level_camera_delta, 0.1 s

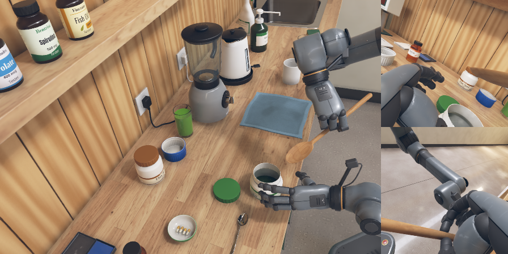R 328 584 629, 26 97 4, 3 4 -100, 0, tips 16 34 107, 25 54 109, 6 45 63, -14 42 56. L 177 710 554, -47 39 79, 88 14 46, 96, tips 17 20 118, 30 -113 120, 6 -114 121, -19 -114 117. Camera 1721, -7 65 76, 99 11 0

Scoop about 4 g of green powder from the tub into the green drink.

R500500500500500500501t506515493i499485489m500500500r500500500 L495521510t500500500i500500500m500500500r500500500
